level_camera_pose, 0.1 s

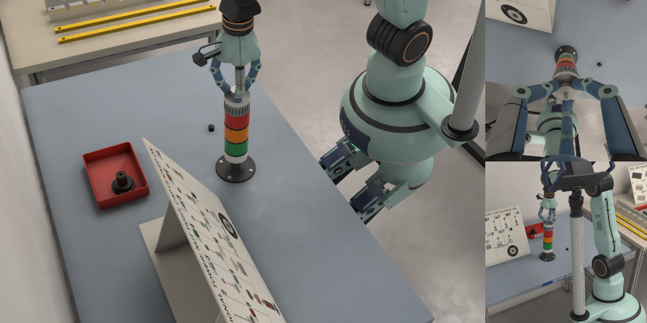R 5 681 824, 0 100 0, -12 0 99, 26, tips 0 -21 146, 19 8 146, -17 12 147. Base. Camera 1712, 2 74 67, 100 -2 0
R501670456500600500488500599026t500500500i500500500m500500500 B500500500

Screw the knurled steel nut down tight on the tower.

R501667456500600500488500599029t500499500i501502500m499500500
